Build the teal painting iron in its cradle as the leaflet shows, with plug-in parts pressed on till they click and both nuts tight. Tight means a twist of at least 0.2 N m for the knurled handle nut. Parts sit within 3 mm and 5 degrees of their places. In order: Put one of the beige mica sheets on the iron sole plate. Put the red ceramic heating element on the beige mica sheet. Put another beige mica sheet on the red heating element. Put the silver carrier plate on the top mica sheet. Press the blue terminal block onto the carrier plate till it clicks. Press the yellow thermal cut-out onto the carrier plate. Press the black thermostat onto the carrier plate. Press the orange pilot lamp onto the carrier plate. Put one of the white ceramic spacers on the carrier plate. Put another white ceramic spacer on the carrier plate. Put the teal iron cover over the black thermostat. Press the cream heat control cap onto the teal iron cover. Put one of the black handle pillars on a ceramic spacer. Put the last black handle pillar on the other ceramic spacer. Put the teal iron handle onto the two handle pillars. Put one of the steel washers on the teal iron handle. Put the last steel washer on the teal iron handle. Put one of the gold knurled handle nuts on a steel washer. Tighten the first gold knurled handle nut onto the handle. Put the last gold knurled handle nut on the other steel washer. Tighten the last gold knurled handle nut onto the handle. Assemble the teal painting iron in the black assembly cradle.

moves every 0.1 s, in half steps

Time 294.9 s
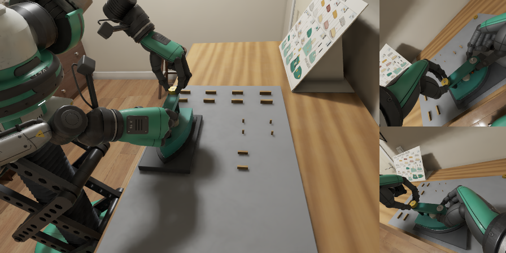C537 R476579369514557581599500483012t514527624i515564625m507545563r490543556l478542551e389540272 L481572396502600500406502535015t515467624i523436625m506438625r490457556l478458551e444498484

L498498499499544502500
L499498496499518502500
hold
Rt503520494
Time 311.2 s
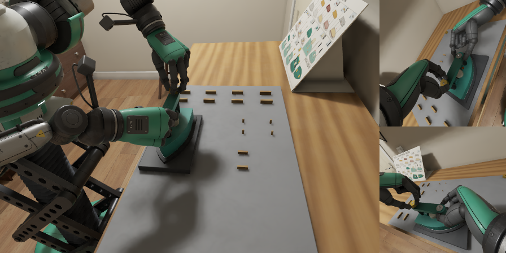C537 R476579369514557581599500483012t516527624i516565625m507545563r490543556l478542551e389540272 L481573395501600499431501572013t518467624i524441625m506437626r490457556l478458551e443509495

L500498502500504500500t489480491
Lm500515493
hold
Rt501514496i501486496 Lt489479490
Rt500505499i500495499
Rt500499500i500501500
Rt500499500i501501500 Lt489477490i499509497m500516492
Rt500499500i500502500
Rt500498500i500502500 Lt489476489m500517492
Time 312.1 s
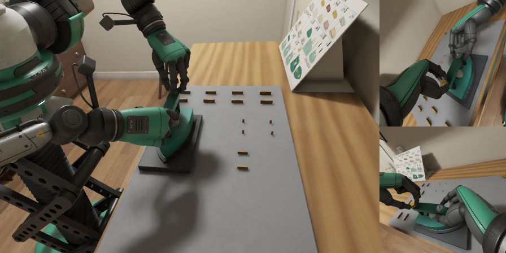C537 R476579369514557581599500483016t516525624i516567626m507545563r490543556l478542551e389540272 L481573395501600499432502573012t518467623i524442624m505437626r490457556l478458551e443509495

Rt500495500i500506500m500499502r500499501l500499501
Rt500492500i500508500m500499505r500497503 Li498507497
Rt500495500m500498507r500498506l501498505 Lt489477490
Rm500499507l500499503
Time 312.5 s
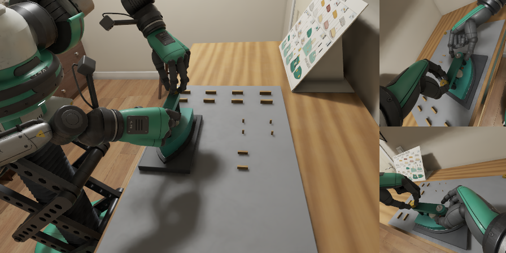C537 R476579369514557581599500483025t516518624i515574626m507544567r490540559l478541553e389540272 L481573395501600499432501573012t517467623i524442624m505437626r490457556l478458551e443509495

Rm500500506l501499506
Rr500500502l500499504
Rm500501503r500500502l501499504
Rr500500502l500500502
